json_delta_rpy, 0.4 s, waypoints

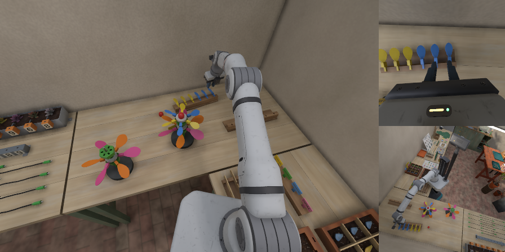R 827 197 124, 23 16 -96, 57 -82 -1, 26. Base. Head 11 53. Camera -3 164 801, 59 12 -80, 20 -98 0

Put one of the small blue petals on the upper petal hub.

{"arm": {"position": {"x": 17.6, "y": -21.1, "z": -34.0}, "rotation": {"roll": 0.8, "pitch": -1.4, "yaw": 0.0}}, "base": {"forward": 0.2, "left": 0.0, "turn_left": 0.0}}
